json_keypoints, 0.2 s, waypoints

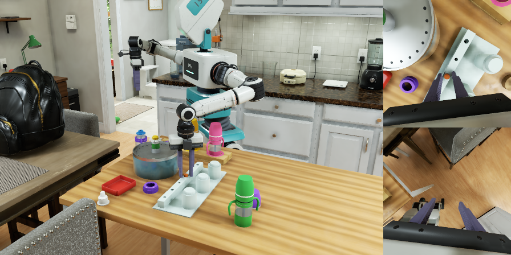R 374 -265 227, 0 0 -100, -11 -99 0, 74. L 391 546 46, 0 0 -100, -98 18 0, 31. Base. Camera 877 1780 715, -36 -87 -33, -92 38 0
{"right": {"points": [374.7, -264.5, 347.3, 379.5, -217.8, 227.2, 369.1, -311.6, 227.4]}, "left": {"points": [390.4, 546.4, 166.5, 365.7, 550.7, 46.4, 415.4, 541.4, 46.5]}, "base": [0.0, 0.0, 0.000]}

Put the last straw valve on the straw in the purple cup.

{"right": {"points": [374.7, -264.7, 347.3, 379.5, -218.0, 227.2, 369.1, -311.9, 227.4]}, "left": {"points": [391.6, 545.3, 166.5, 377.0, 548.0, 46.6, 406.0, 542.6, 46.5]}}
